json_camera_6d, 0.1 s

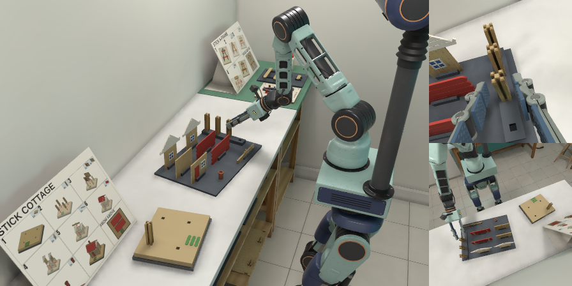R 82 -89 1887, -66 35 66, 50 -45 74, 39. Base. Camera 1023, 0 -85 -53
{"arm": {"position": [0.082, -0.089, 1.887], "rotation": [-0.559, -0.820, -0.124, 0.502, -0.454, 0.737], "gripper": 0.039}, "base": [0.000, 0.000, 0.000]}

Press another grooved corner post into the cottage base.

{"arm": {"position": [0.075, -0.085, 1.894], "rotation": [-0.558, -0.820, -0.125, 0.503, -0.454, 0.735], "gripper": 0.039}, "base": [0.000, 0.000, 0.000]}
